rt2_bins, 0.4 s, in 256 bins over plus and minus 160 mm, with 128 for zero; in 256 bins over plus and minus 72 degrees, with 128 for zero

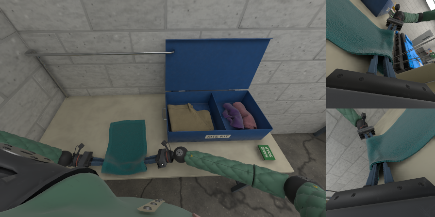R 382 226 42, -36 87 -33, 86 18 -47, 16. L 286 460 42, 36 -87 -33, -74 -48 48, 16. Base. Head 20 49. Camera 132 33 861, 62 22 -76, 34 -94 0

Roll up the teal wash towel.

0 135 111 132 128 128 128 218 120 146 132 128 128 128 217 128 128 128 128 128
